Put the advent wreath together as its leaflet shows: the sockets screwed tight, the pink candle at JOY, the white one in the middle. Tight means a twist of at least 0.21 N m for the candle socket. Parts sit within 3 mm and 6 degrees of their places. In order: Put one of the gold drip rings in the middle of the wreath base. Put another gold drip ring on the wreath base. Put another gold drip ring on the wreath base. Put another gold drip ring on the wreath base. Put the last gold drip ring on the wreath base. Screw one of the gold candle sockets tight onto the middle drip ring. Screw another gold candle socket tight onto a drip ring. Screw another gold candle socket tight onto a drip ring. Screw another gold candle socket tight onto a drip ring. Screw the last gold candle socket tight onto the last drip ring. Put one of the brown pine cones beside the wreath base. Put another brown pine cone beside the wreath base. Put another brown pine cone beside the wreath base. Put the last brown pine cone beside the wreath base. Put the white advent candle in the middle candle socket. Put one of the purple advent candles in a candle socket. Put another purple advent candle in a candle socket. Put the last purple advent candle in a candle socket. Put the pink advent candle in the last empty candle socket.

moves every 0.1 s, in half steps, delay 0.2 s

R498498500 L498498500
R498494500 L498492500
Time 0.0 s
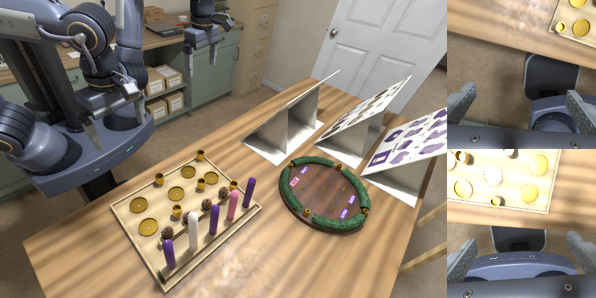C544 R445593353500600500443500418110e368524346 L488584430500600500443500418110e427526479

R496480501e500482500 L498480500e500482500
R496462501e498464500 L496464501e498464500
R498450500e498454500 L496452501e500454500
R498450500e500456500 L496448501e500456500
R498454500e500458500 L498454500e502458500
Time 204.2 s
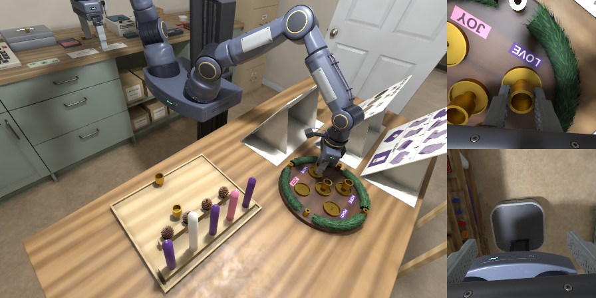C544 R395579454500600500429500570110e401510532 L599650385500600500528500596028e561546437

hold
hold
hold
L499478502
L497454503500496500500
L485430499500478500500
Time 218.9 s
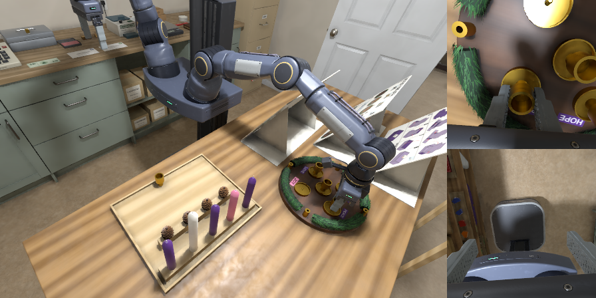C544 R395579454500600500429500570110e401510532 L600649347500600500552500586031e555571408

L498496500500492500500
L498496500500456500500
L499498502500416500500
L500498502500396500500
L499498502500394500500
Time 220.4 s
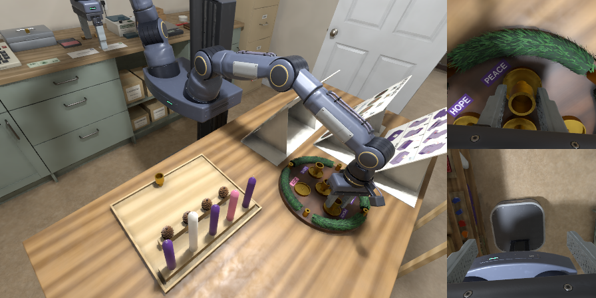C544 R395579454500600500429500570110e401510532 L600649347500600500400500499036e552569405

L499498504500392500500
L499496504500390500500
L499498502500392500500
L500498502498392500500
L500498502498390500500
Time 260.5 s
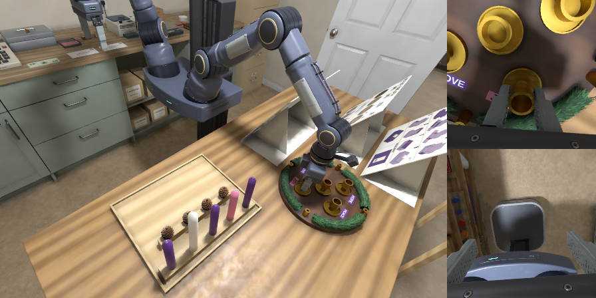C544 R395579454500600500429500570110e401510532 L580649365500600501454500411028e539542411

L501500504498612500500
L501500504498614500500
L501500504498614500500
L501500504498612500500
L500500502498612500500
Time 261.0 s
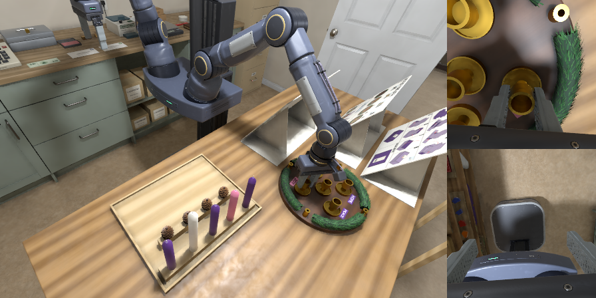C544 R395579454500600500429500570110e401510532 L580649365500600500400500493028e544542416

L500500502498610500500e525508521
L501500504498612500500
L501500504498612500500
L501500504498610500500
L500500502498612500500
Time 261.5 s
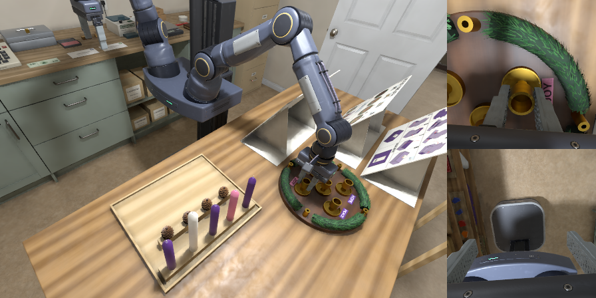C544 R395579454500600500429500570110e401510532 L580649365500600500443500582028e550544421

L500500502500612500500
L500500502498614500500
L501500504498612500500
L501500504498604500500e523514519
L501500504498564500500
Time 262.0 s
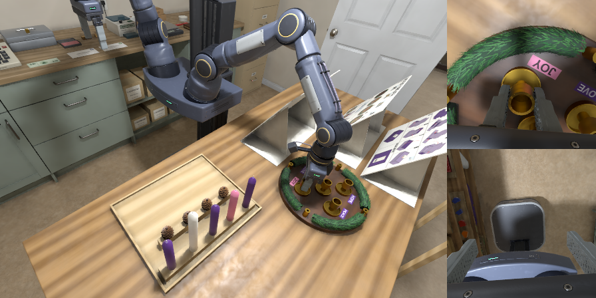C544 R395579454500600500429500570110e401510532 L580649365500600500542500591028e554546424

hold
L500500502498504500500
hold
L500500502498500500510
L501500504498500500508
hold
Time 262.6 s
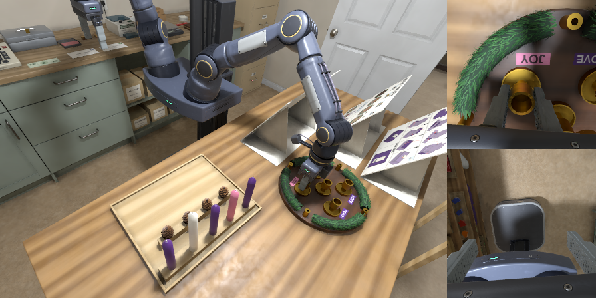C544 R395579454500600500429500570110e401510532 L580649365500600500573500568028e557548427

hold
hold
hold
L498498500500492500500
L498498500500456500500
L498498500500416500500
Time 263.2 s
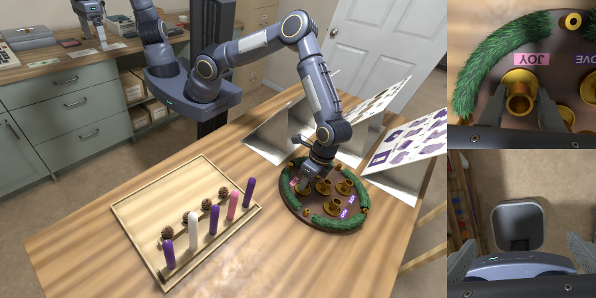C544 R395579454500600500429500570110e401510532 L581649365500600500573501568036e557548427

L499496502500396500500
L499496502500394500500
L500498502500392500500
L500498502500392502500
L500498502500394502500e489496488
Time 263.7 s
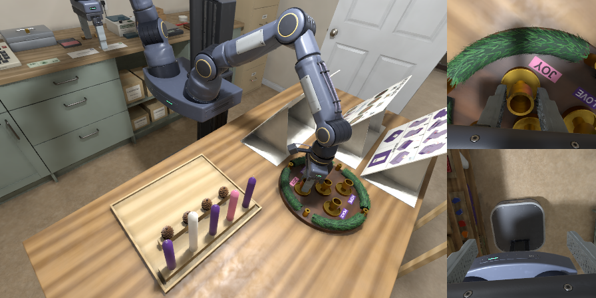C544 R395579454500600500429500570110e401510532 L580649365500600500512500599036e553545424

L500496502500392500500
L499498502500394500500
L499498502500394500500
L499498502500394500500
L500498502500394502500
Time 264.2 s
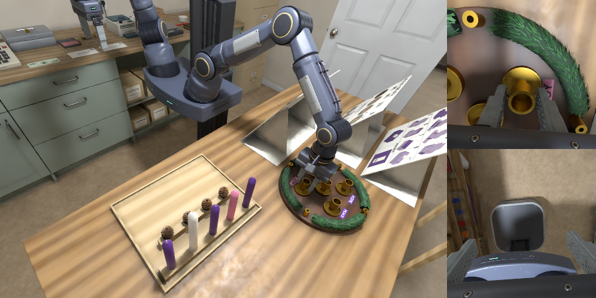C544 R395579454500600500429500570110e401510532 L581649365500600500424500565036e549543420

L500498502500392502500
L500498502500394500500
L499498502500392500500e485498489
L499498502500394502500
L500498502500396502500
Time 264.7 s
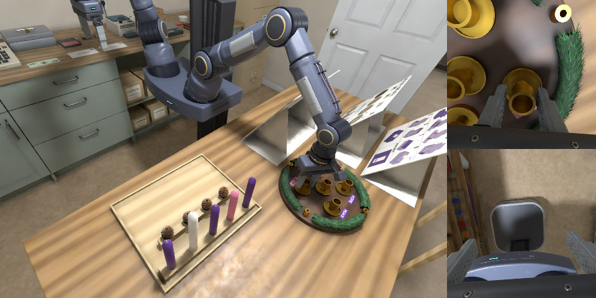C544 R395579454500600500429500570110e401510532 L581649365500600500404500473036e544542415

L500498502500396500500
L499498502500394500500
L499496502500392500500
L500496502500392502500
L501498504500396502500
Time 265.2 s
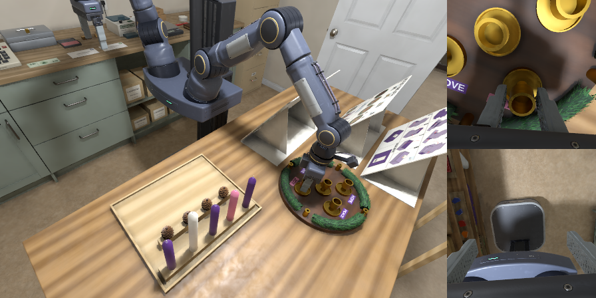C544 R395579454500600500429500570110e401510532 L580649365500600500469500405036e539542412

L501498504500396500500
L499498502500394500500e485502487
L499498502500392500500
L500500502500400500500
L500500502500436500500
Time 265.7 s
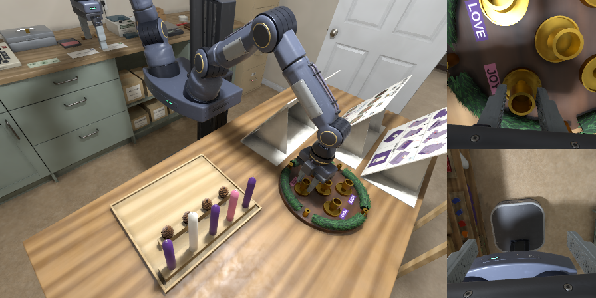C544 R395579454500600500429500570110e401510532 L580649365500600500562500421036e535542408

hold
hold
hold
L499496502500500500488
hold
L500498502
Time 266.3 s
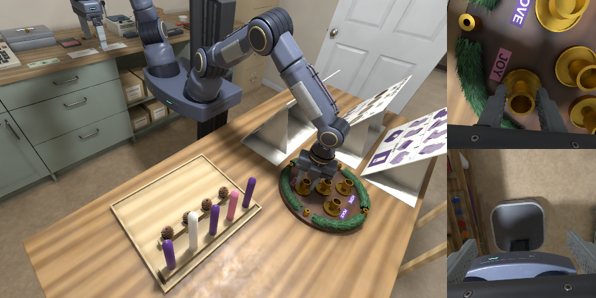C544 R395579454500600500429500570110e401510532 L580649365500600500591500459036e532543405

hold
hold
hold
L501498504500524500495
L501498504500566500500
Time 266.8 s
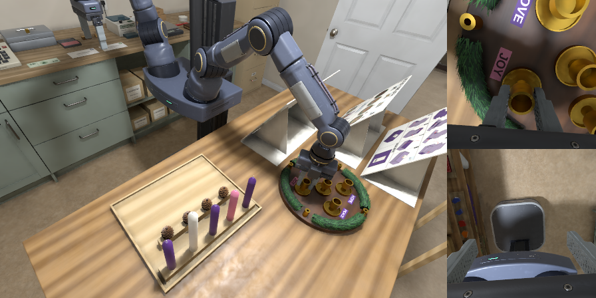C544 R395579454500600500429500570110e401510532 L580649365500600500591500459028e532543405

L501498504500596500500
L501498504500606500500
L501498504500606500500
L501498504498606500500e523498519
L501498504498606500500
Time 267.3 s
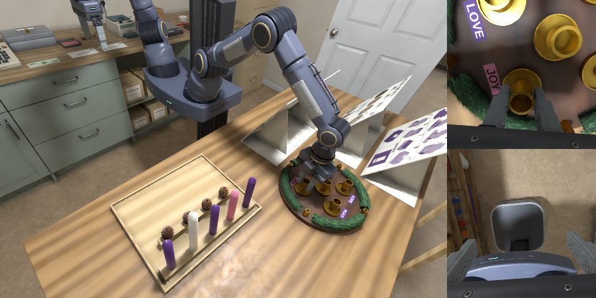C544 R395579454500600500429500570110e401510532 L580649365500600500551500414028e535543408

L501498504498608499500
L500498502498606499500
L500498502498608500500
L500498502498606500500
L500498502498608499500e523502519
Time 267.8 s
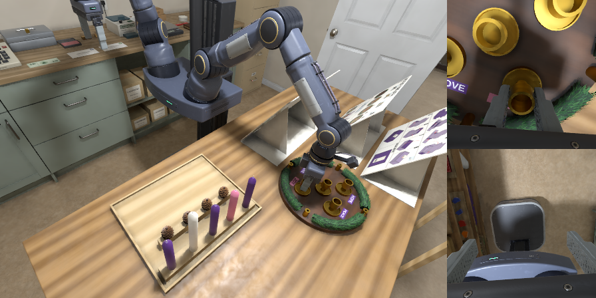C544 R395579454500600500429500570110e401510532 L580649365500600500449500414028e540542412

L500498502498608499500
L500498502498606500500
L500498502500606500500
L500498502498606500500
L500498502498606500500
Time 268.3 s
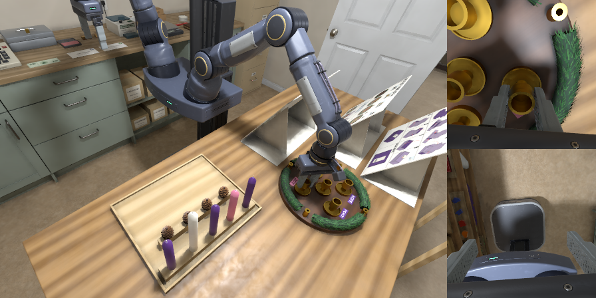C544 R395579454500600500429500570110e401510532 L580649365500600500400500495028e545543416

L500498502500608498500
L500498502498606499500
L500498502498608500500e523506519
L500498502498608499500
L500498502498606499500
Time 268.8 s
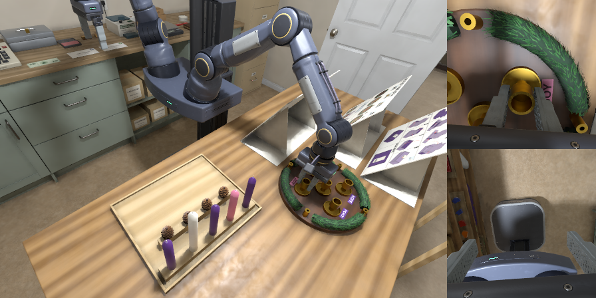C544 R395579454500600500429500570110e401510532 L580649365499600500440500580028e549544420

L500498502498606500500
L500498502498606500500
L500496502498604499500
L500496502498606499500e521512520
L500496502498582500500
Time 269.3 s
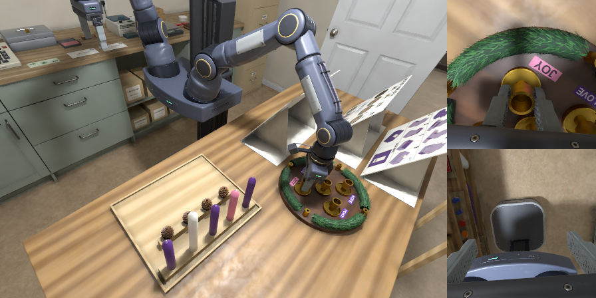C544 R395579454500600500429500570110e401510532 L580649365500600500534500594028e554546424

L501496504498542500500
hold
hold
L501496504498500500510
L501496504498500500508
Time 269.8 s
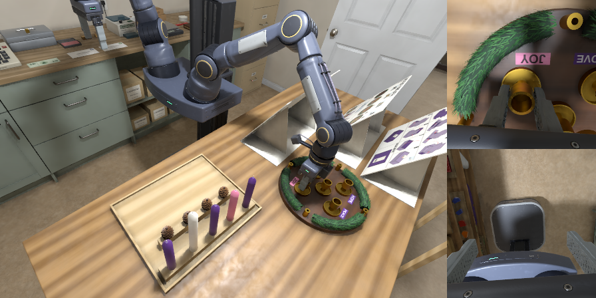C544 R395579454500600500429500570110e401510532 L580649365500600500574500568028e557548427

hold
hold
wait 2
L498500500500492500500
L498500500500456500500
L498498500500416500500
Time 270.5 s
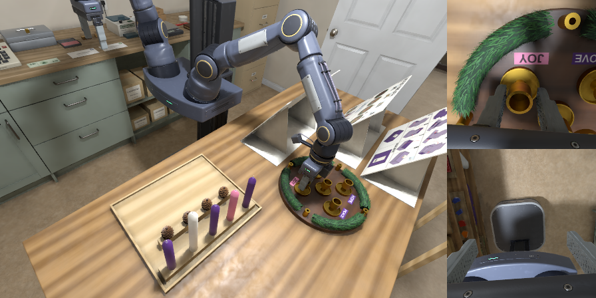C544 R395579454500600500429500570110e401510532 L581649365500600500573500568036e557547427

L499498502500396500500
L499498502500394502500
L499498502500396502500
L500498502500394500500
L500498502500394500500
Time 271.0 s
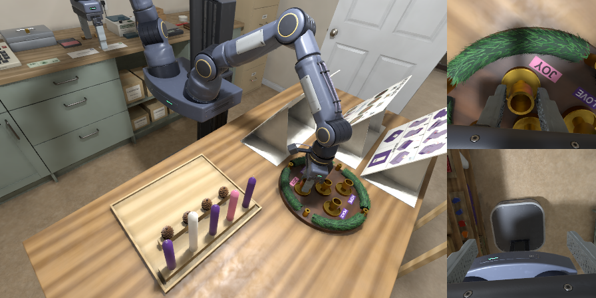C544 R395579454500600500429500570110e401510532 L580649365499600500512500599036e554545424

L500496502500394500500
L499496502500396500500e487496489
L499498502500392500500
L501500504500392502500
L499498502500394502500
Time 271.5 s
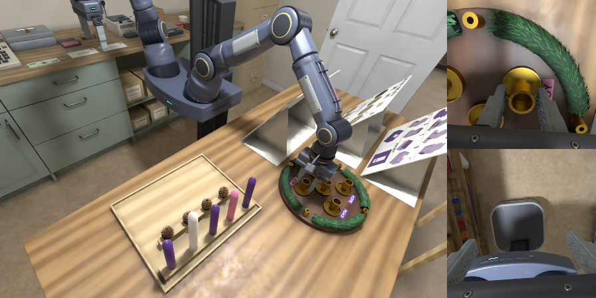C544 R395579454500600500429500570110e401510532 L580649365500600500425500566036e549543420

L499498502500394500500
L500498502500394500500
L500498502500394500500
L500498502500394502500
L499498502500394502500
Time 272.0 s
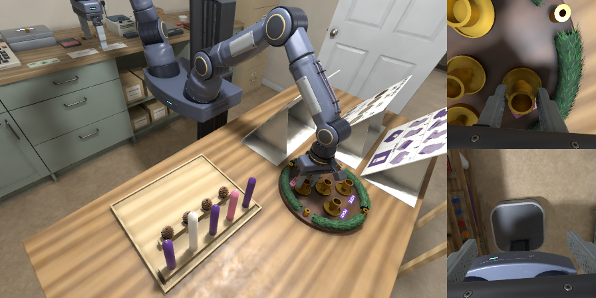C544 R395579454500600500429500570110e401510532 L580649365500600500404500473036e544542416

L499498502500392500500e487500489
L499498502500392500500
L501498504500396500500
L501498504500392502500
L500498502500394502500
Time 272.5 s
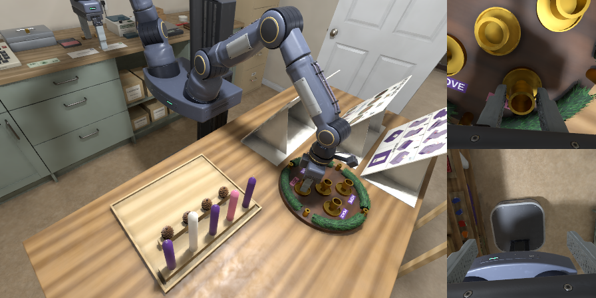C544 R395579454500600500429500570110e401510532 L580649365500600500469500405036e540542412

L500498502500394500500
L499498502500396500500
L499498502500394500500
L500498502500400500500
L500498502500438500500
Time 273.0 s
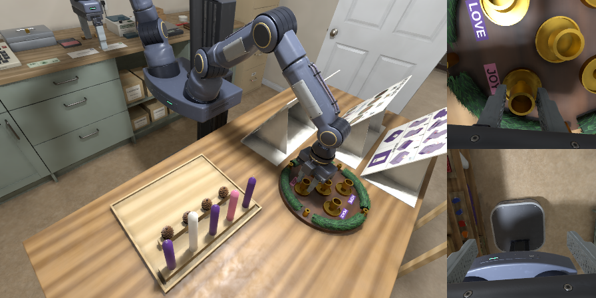C544 R395579454500600500429500570110e401510532 L580649365500600500562500422036e535543408

hold
hold
hold
L500498502500500500487
hold
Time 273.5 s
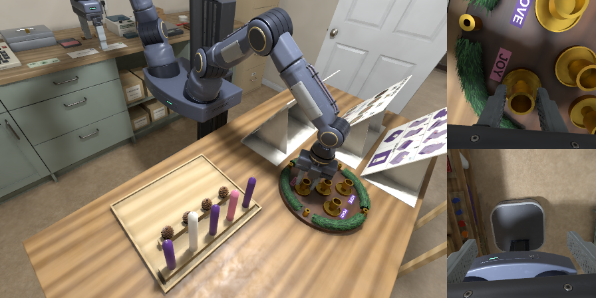C544 R395579454500600500429500570110e401510532 L580649365500600500591500459036e532543405

hold
hold
hold
hold
L500498502500524500500
L500498502498566500500
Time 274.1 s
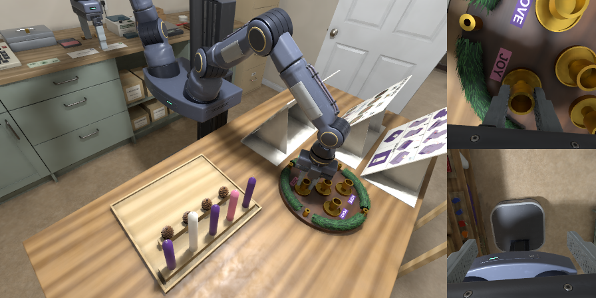C544 R395579454500600500429500570110e401510532 L580649365499600500591501459029e532544405

L500498502498596499500e523494517
L500498502498606499500
L500498502498608500500
L500498502498606500500
L500498502498606499500
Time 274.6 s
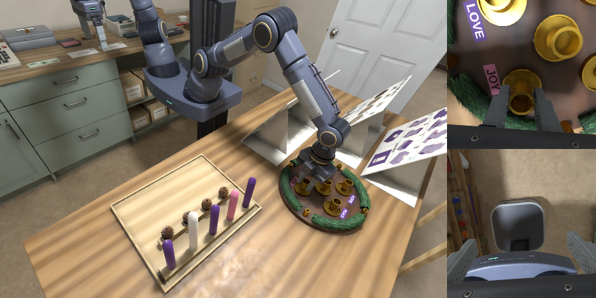C544 R395579454500600500429500570110e401510532 L580649365500600500543500410028e536543408

L500498502498608499500
L499498502498606499500
L499498504498604500500
L501498504498606500500
L501498504498606500500e523502519
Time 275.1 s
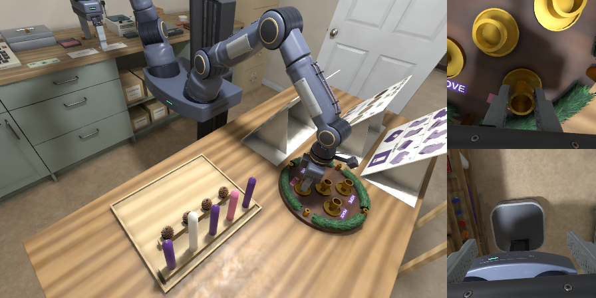C544 R395579454500600500429500570110e401510532 L580649365500600500448500414028e540542412

L501498504498606500500
L501498504498604500500
L501498504498606500500
L501498504498608500500
L501498504498606500500
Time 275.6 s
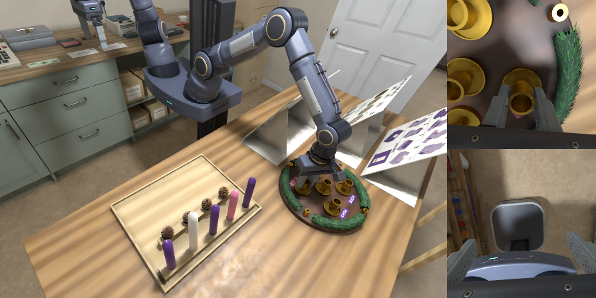C544 R395579454500600500429500570110e401510532 L580649365500600500400500495028e545543416

L501498504500606500500e523506519
L501498504500604498500
L501498504498606499500
L501498504498606500500
L501498504498608500500
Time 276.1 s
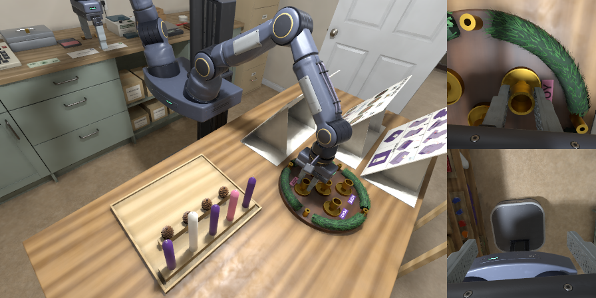C544 R395579454500600500429500570110e401510532 L580649365500600500440500580028e550544420

L501498504500608498500
L501498504498608499500
L501498504498606499500
L501498504498606500500
L500498502498584500500e520514516
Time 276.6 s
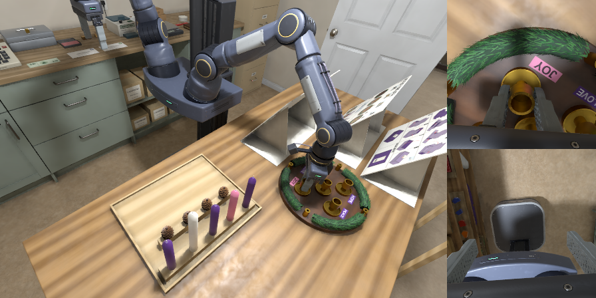C544 R395579454500600500429500570110e401510532 L580649365500600500533500594028e554546424

L500498502498542500500
hold
hold
L500498502498500500510
L500498502498500500508
hold
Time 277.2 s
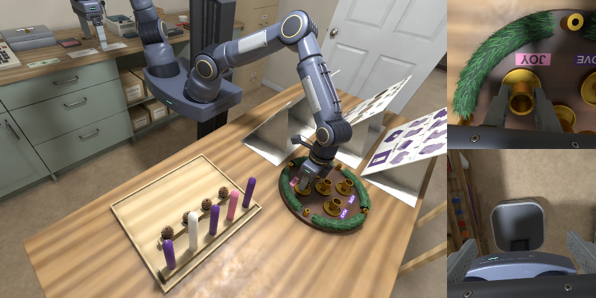C544 R395579454500600500429500570110e401510532 L580649365500600500573500568028e557548427

hold
L499498502500492500500
L499498502500456500500
L499498502500418500500
L499498502500398500500
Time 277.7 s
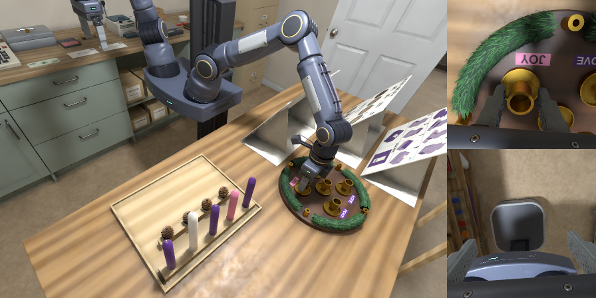C544 R395579454500600500429500570110e401510532 L581649365500600500569500572038e557548427

L498498500500396500500
L498498500500394500500
L500498502500394500500
L500498502500392500500
L500498502500394500500
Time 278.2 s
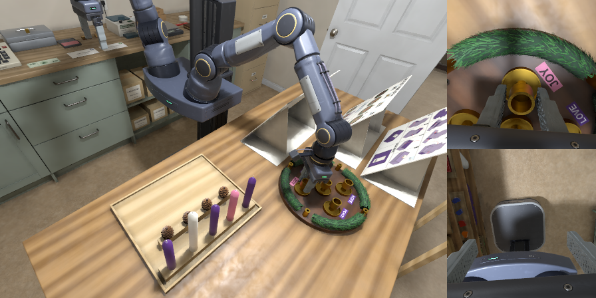C544 R395579454500600500429500570110e401510532 L580649365500600500482500598036e553545423

L499498502500392500500e488496491
L499498502500396500500
L501498504500394502500
L500498502499394502500
L500498502500392500500
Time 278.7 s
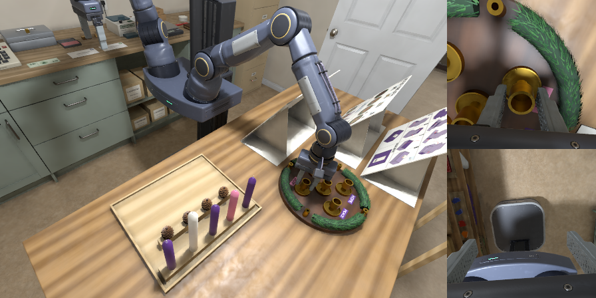C544 R395579454500600500429500570110e401510532 L580649365500600500409500541036e548543419

L499498502500394500500
L499496502500394500500
L499498502500394500500
L500498502500394502500
L500498502500392502500
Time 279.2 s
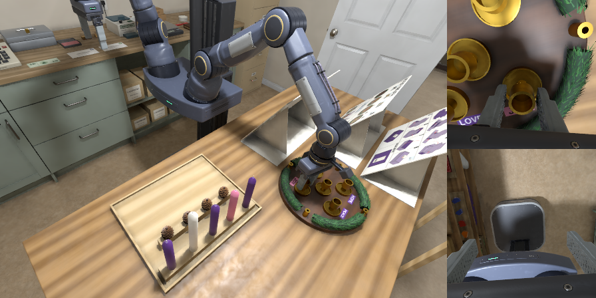C544 R395579454500600500429500570110e401510532 L580649365500600500416500446036e543542415

L500498502500394500500
L499498502500392500500e487500489
L499498504500396500500
L501498504500394502500
L499498502500394502500
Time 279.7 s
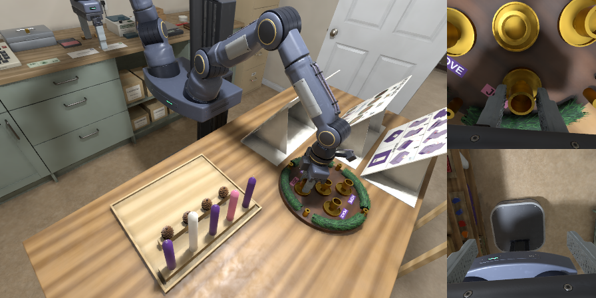C544 R395579454500600500429500570110e401510532 L580649365500600500498500400036e539542411

L500498502500392500500
L499498502500392500500
L500498502500400500500
L500498502500438500500
L500498502500476500500
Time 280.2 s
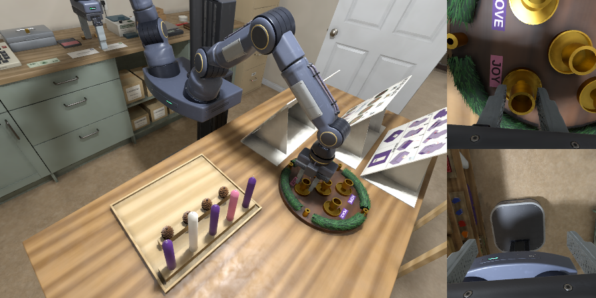C544 R395579454500600500429500570110e401510532 L580649365499600500582500442036e534543407

hold
hold
L500498502500500500487
hold
hold
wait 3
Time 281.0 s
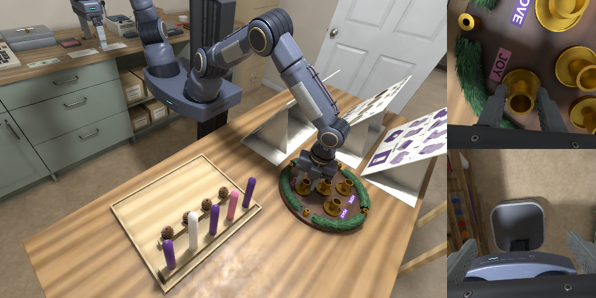C544 R395579454500600500429500570110e401510532 L581649365499600500591501459032e532544405

L500498502500508498500
L500498502500544498500
L500498502498582500500
L501498504498602500500
L501498504498608500500
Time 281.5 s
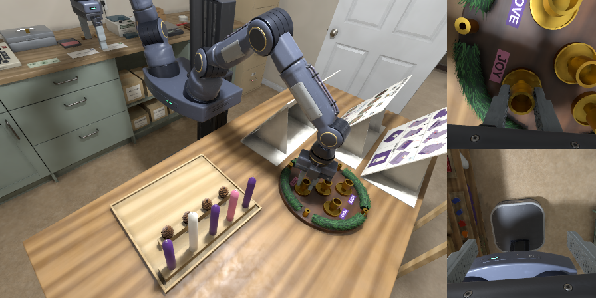C544 R395579454500600500429500570110e401510532 L580649365500600500585500447028e533543406

L501498504500606498500e523496519
L500498502500608498500
L500498502498608500500
L500498502498606500500
L500498502498604500500
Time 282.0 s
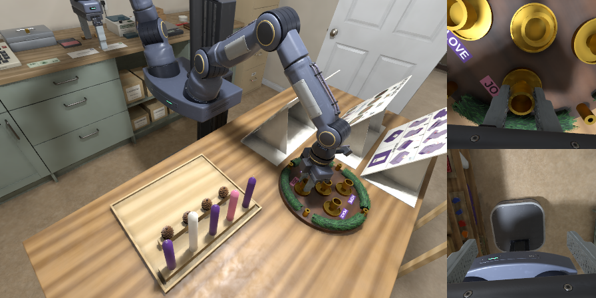C544 R395579454500600500429500570110e401510532 L580649365500600500505500400028e538542410

L500498502498604499500
L501498504498606499500
L501498504498606500500
L501498504500606500500
L501498504500608500500
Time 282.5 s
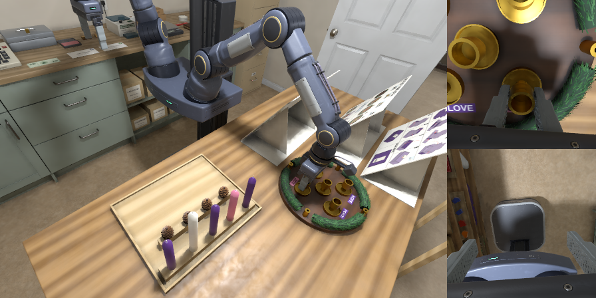C544 R395579454500600500429500570110e401510532 L580649365500600500420500440028e542542414

L501498504500608500500e525506519
L501498504500606500500
L501498504498606500500
L501498504498606500500
L501498504500606500500
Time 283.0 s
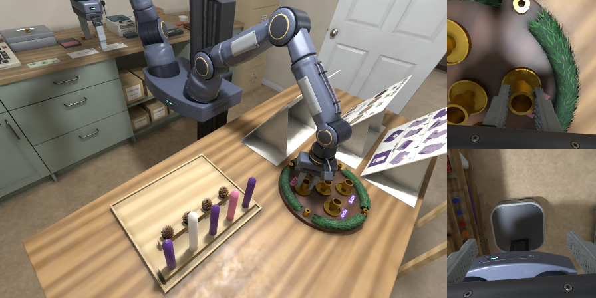C544 R395579454500600500429500570110e401510532 L580649365500600500406500533028e548543418

L501498504500608498500
L501498504500608498500
L501498504500604498500
L501498504498606499500
L500498502498608499500e523512519
